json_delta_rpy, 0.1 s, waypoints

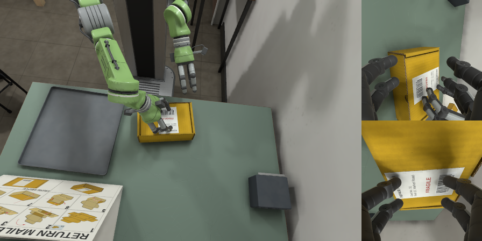R 573 199 100, -12 45 -88, -98 -18 4, 58, tips 18 -36 146, 18 38 147, -18 38 147, -18 -37 147. L 451 276 147, 69 28 -66, 68 4 73, 69, tips 18 43 147, 18 -42 146, -18 -43 147, -18 43 147. Base. Camera 895 217 808, -42 6 -91, -8 99 10

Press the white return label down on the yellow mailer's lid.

{"right": {"position": {"x": 2.2, "y": -2.0, "z": -5.3}, "rotation": {"roll": 0.0, "pitch": 0.0, "yaw": -0.1}, "grip": 0.47, "thumb": {"thumb_x": 0.2, "thumb_y": -1.3, "thumb_z": 0.4}, "index": {"index_x": 0.0, "index_y": -0.5, "index_z": -0.1}, "middle": {"middle_x": 0.0, "middle_y": -0.7, "middle_z": 0.0}, "ring": {"ring_x": 0.0, "ring_y": 0.2, "ring_z": 0.0}}, "left": {"position": {"x": 0.6, "y": 0.4, "z": 0.1}, "rotation": {"roll": 0.2, "pitch": 0.1, "yaw": 0.2}, "thumb": {"thumb_x": 0.0, "thumb_y": 0.7, "thumb_z": 0.0}, "index": {"index_x": 0.0, "index_y": -0.4, "index_z": 0.0}, "middle": {"middle_x": 0.0, "middle_y": -0.4, "middle_z": 0.0}, "ring": {"ring_x": 0.0, "ring_y": 0.4, "ring_z": 0.0}}, "base": {"forward": -0.3, "left": -1.0, "turn_left": 0.0}}
